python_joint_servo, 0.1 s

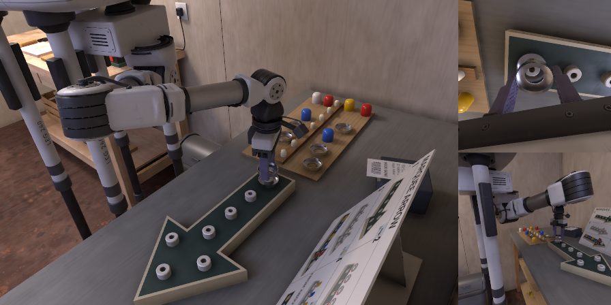R joints 74 104 -88 134 -79 81 -128, 579 -34 87, 0 0 -100, 14 -99 0, 52. Torso joints 610. Base. Camera 831 -654 597, -42 72 -56, 89 46 -7
arm.servo_j([1.290, 1.812, -1.545, 2.347, -1.377, 1.418, -2.239])
arm.gripper.move(0.052)
torso.move(0.610)
base.move(0.000, 0.000, 0.000)

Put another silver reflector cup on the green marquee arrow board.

arm.servo_j([1.428, 1.798, -1.551, 2.359, -1.393, 1.426, -2.363])
arm.gripper.move(0.042)
